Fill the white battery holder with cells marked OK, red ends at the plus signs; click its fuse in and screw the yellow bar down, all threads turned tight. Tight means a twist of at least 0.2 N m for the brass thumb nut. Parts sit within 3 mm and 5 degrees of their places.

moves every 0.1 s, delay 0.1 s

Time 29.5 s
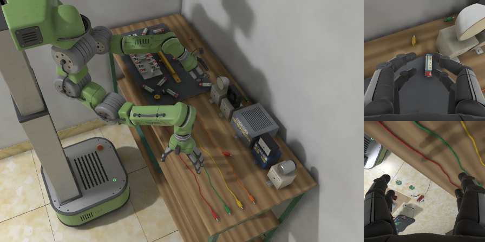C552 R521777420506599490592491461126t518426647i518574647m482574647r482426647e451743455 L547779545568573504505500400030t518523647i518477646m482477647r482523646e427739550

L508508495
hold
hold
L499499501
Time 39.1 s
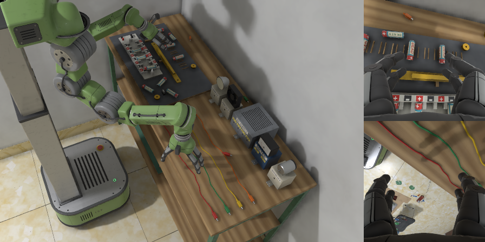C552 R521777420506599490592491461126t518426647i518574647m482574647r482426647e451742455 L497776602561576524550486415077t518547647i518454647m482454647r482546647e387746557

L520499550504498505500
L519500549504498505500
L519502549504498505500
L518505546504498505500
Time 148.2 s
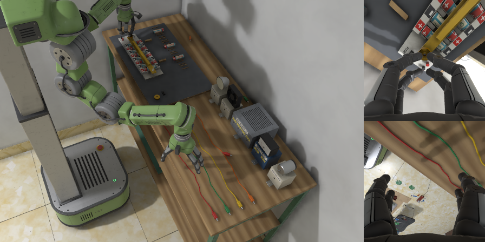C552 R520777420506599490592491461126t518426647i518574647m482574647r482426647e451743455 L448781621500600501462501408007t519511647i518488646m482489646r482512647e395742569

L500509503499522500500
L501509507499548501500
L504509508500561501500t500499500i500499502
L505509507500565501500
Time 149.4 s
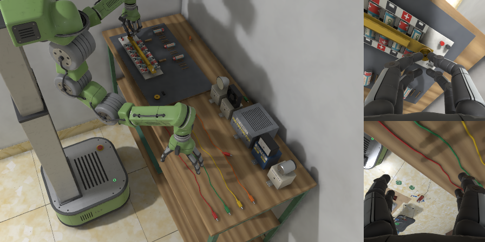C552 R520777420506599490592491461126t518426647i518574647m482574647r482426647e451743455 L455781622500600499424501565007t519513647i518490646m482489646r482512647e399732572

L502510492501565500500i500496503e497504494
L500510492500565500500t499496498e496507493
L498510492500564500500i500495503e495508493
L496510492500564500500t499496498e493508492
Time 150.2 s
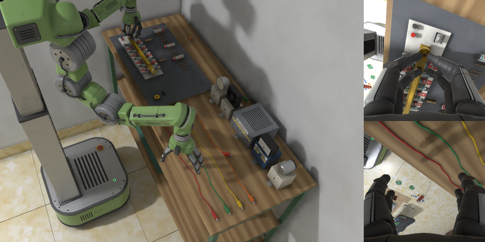C552 R520777420506599490592491461126t518426647i518574647m482574647r482426647e451744455 L455781616499600501573500569007t517511646i518488646m482489646r482512647e396732568

Re499496500 L488510499499565500500e492509495
L488510502499565500500i500497504e493508496
L489510504498565500500e494505498
L490510506498565501500e496504499
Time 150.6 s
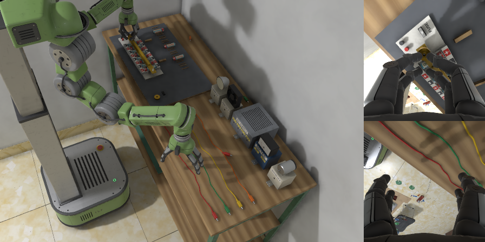C552 R520777420506599490592491461126t518426647i518574647m482574647r482426647e451743455 L451781614500600501597501475007t518511647i518488646m482489646r482512647e393734566

L492510508499565501500e498501500
L494510509499561501500i500495504e499502501
L496510506498540501500
hold
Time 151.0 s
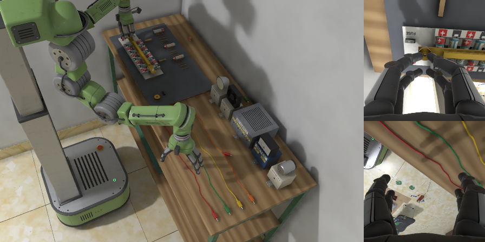C552 R520777420506599490592491461126t518426647i518574647m482574647r482426647e451742455 L448781617500600502551502414006t518512647i518490647m482489646r482512647e392734566

L499510501498504501500
Li500493503
L499509500
L500504500t501495498
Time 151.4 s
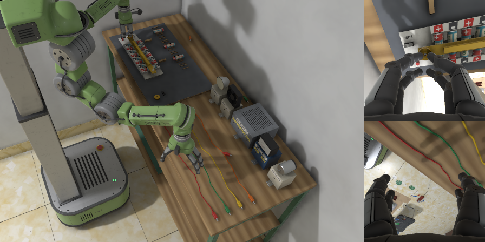C552 R520777420506599490592491461126t518426647i518574647m482574647r482426647e451743455 L448781618501600502529501404006t518512647i518490647m482489646r482512647e392734566

L500498500498497501500i500492504
L501497498499476501500i500493503
L503499495499453500500t500501500
L505500493500440500500t499503501i500501499
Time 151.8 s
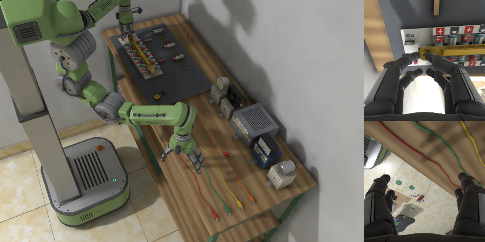C552 R521777420506599490592491461126t518426647i518574647m482574647r482426647e451743455 L448781617500600501549501413008t519508645i518483650m482489646r482512647e392734566

L506499493500437500500i500505497
L507499495500437500500
L509500498500437500500i500504498
L509500501500437500500e509507506
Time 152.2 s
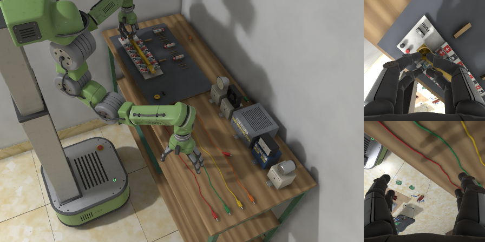C552 R520777420506599490592491461126t518426647i518574647m482574647r482426647e451743455 L451781615499600500599501483008t518511646i518487647m482489646r482512647e394738567

L509500503500437499500e508502506
L507500504500437499500e507499506
L506499506500437500500e507499507
L504499507500436500500e507500507
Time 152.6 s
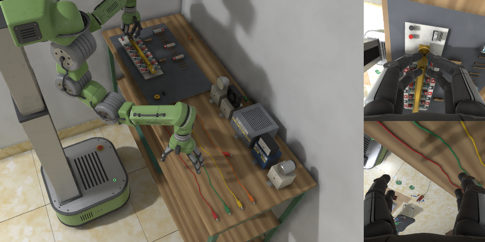C552 R521777420506599490592491461126t518426647i518574647m482574647r482426647e451743455 L455781615500600500582500557007t518511646i518488647m482489646r482512647e397740569

L503500509500437500500e506500507
Re501499500 L501500510500437500500e505502506
Re500498500 L499500510500437499500e504503506
L496500509500436499500e501501504
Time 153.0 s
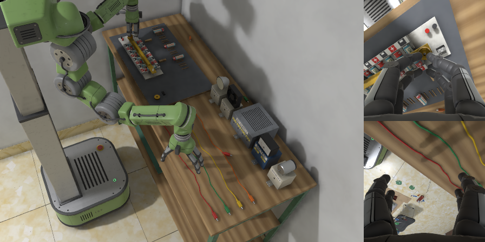C552 R520777420506599490592491461126t518426647i518574647m482574647r482426647e451743455 L457781619500600500495500600006t518511646i518488647m482489646r482512647e400740572

L494500508500437500500e500501503
L493499507500437500500e499500502
Re500499500 L491500506500436500500e498502501
L490499504500437500500e496501499
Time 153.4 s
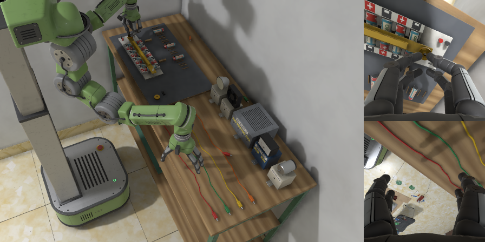C552 R520777420506599490592491461126t518426647i518574647m482574647r482426647e451743455 L455781623501600500419501558006t518511646i518488647m482489646r482512647e400740573

L489500501500437500500e495501498
L490500499500437500500e495500496
L490500498500436500500e494500496
L491500496500437500500e494501495
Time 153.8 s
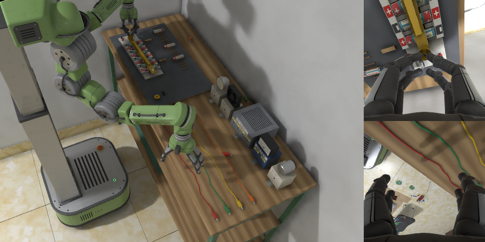C552 R520777420506599490592491461126t518426647i518574647m482574647r482426647e451742455 L451781623500600500404500472006t518511646i518488647m482489646r482512647e398741572

L492500494500437500500e494500494
Re501503499 L493501492500437500500e495502494
L495502492500441500500
L497507494500462500500
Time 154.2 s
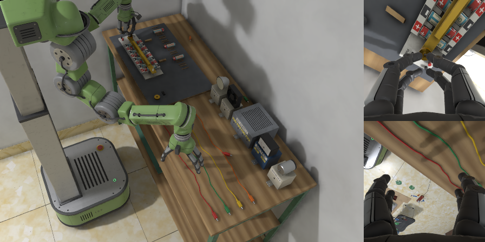C552 R520777420506599490592491461126t518426647i518574647m482574647r482426647e451742455 L448781621500600501451501413006t518511646i518488647m482489646r482512647e395741570

L499509498500489500500
L500510503499522500500t500501501
L501510507499548501500
L504510508500561502500t501502501
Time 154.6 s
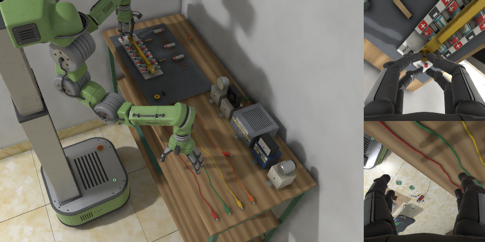C552 R520777420506599490592491461126t518426647i518574647m482574647r482426647e451743455 L448781621501600501463501407006t518510646i518489646m482489646r482512647e395743569

L506510508500565502500i500499501
L507510506500565501500t501502502e504490503
L508510504500565501500t500502501i500499501m500501500r500498499
L508510502501564501500t500498500i500505499m500506498r500493497
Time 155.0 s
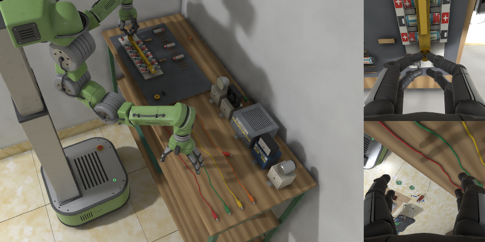C552 R520777420506599490592491461126t518426647i518574647m482574647r482426647e451742455 L451781623501600500405501470005t519511646i518490646m482489646r482511647e397738571

L509510500501565500500t500494498i500511496m500512495r500487495
L508510498501565500500t500491497i500513495m500514494r500486494
L508509496500565500500r500490495
L508509493500565500500t499502503i500492503m500495502r500506502
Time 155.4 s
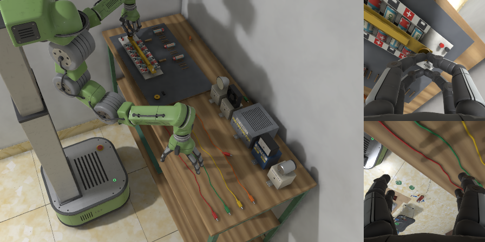C552 R520777420506599490592491461126t518426647i518574647m482574647r482426647e451742455 L454782623500600500411500547000t519509644i518496644m482494645r482506645e399734572

L507508491500564500500t499504503
L504508489500564500500t499505504
L501509489499564499500t499506504e496504494
L499509489498565499500i500494502e495508494
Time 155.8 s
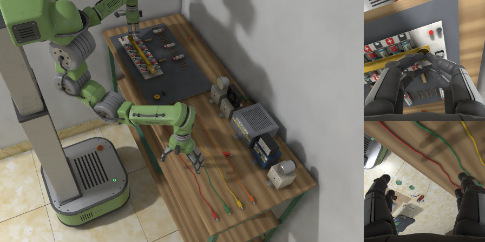C552 R520777420506599490592491461126t518426647i518574647m482574647r482426647e451742455 L457782620499600501492499600000t519508645i518493645m482490646r482511646e399731571

L496509489498565500500t499507504i500494502e494508493
L494509490498565500500t499508504i500494503e493507493
L492509491498565500500i500494503e492507493
L490510493498565500500t499509504i500494503e492507494
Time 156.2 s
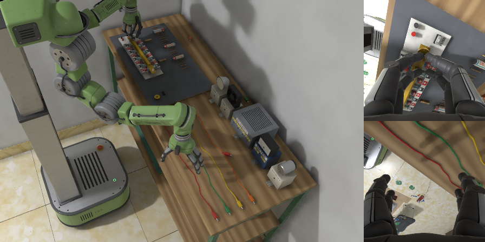C552 R520777420506599490592491461126t518426647i518574647m482574647r482426647e451742455 L455782616500600501573500568001t518508645i518491645m482489647r482511646e397732569

L489510495498565500500t499510504e492507494
L488510498498564501500t499511504i500493503e493505495
L488510500498565501500t499512504i500492503e494504497
Re500499500 L489510503498565501500e495506498
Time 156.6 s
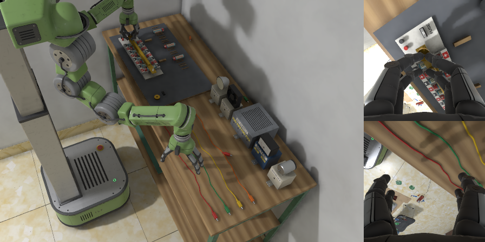C552 R520777420506599490592491461126t518426647i518574647m482574647r482426647e451743455 L452782615500600502600500496001t518508646i518491646m482489647r482511646e394734566

L490510505498565501500t500513504i500492503e496503499
L491510506499565502500i500491503e498501501
L493510507499560502500t500513505i500491504e499499501
L495510505499540502500t500513505i500490504
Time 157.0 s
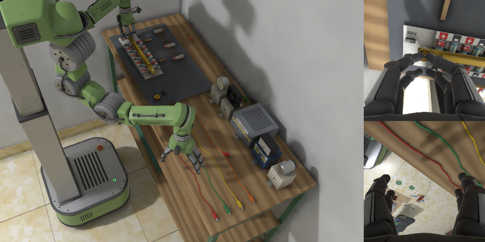C552 R520777420506599490592491461126t518426647i518574647m482574647r482426647e451742455 L449782616501600502560501420003t518509645i518491646m482489647r482511646e392734566

L497510502498517502500t501513505
hold
Lt501513504i500490503
L498509499
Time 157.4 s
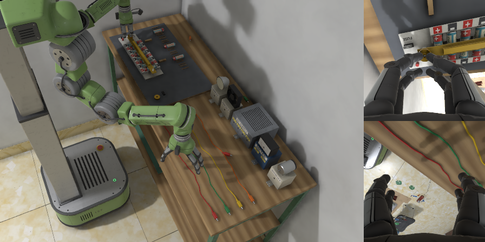C552 R520777420506599490592491461126t518426647i518574647m482574647r482426647e451742455 L448782618501600501528501404005t518511646i518490646m482489647r482511646e392733566

L498504499
L499499499499497501500t501513504
L501498496499476501500t501510503i500491503
L502498494500453501500t500493498i500493503
L504499493500440500500t500489497i500502499
